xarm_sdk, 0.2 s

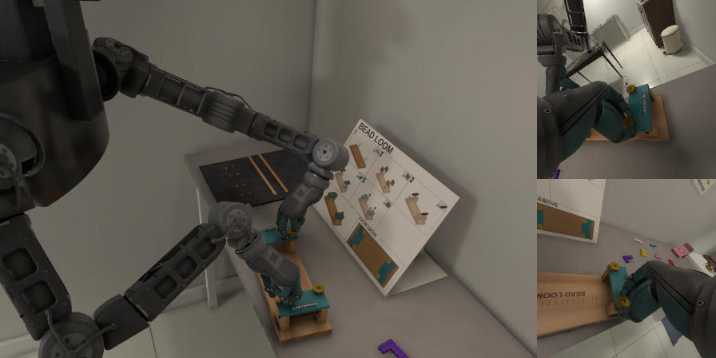R 522 -109 97, 1 2 -100, 97 -23 0, 19, tips 14 29 124, 23 64 126, 6 62 125, -10 42 56. L 526 110 96, -1 0 -100, 68 73 0, 19, tips 17 -29 124, 24 -63 125, 6 -62 125, -10 -42 56. Base. Camera 586 -791 866, -11 82 -56, 99 14 0
right.set_servo_cartesian([522.4, -109.3, 97.2, 179.8, -1.0, 76.7])
right.set_gripper_position(165)
right.move_thumb(14.2, 29.3, 124.0)
right.move_index(23.4, 63.8, 125.7)
right.move_middle(5.9, 62.1, 125.4)
right.move_ring(-10.0, 42.2, 56.2)
left.set_servo_cartesian([526.1, 110.4, 96.2, -179.8, -0.4, 137.1])
left.set_gripper_position(164)
left.move_thumb(16.9, -28.9, 124.3)
left.move_index(23.6, -62.6, 125.4)
left.move_middle(5.8, -62.4, 125.2)
left.move_ring(-9.9, -42.3, 55.8)
base.move(0.0, 0.0, 0.0)

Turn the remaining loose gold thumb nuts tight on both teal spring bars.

right.set_servo_cartesian([521.5, -108.5, 97.1, 179.6, -0.5, 66.8])
right.set_gripper_position(35)
right.move_thumb(16.4, 39.2, 121.3)
right.move_index(22.6, 58.6, 123.7)
right.move_middle(5.8, 56.5, 123.3)
right.move_ring(-10.0, 42.3, 56.1)
left.set_servo_cartesian([525.4, 108.5, 97.2, -180.1, -0.8, 127.1])
left.set_gripper_position(31)
left.move_thumb(12.8, -40.7, 121.4)
left.move_index(23.3, -58.2, 123.4)
left.move_middle(5.6, -57.7, 124.0)
left.move_ring(-9.9, -42.1, 55.6)
base.move(0.1, 0.0, 0.0)
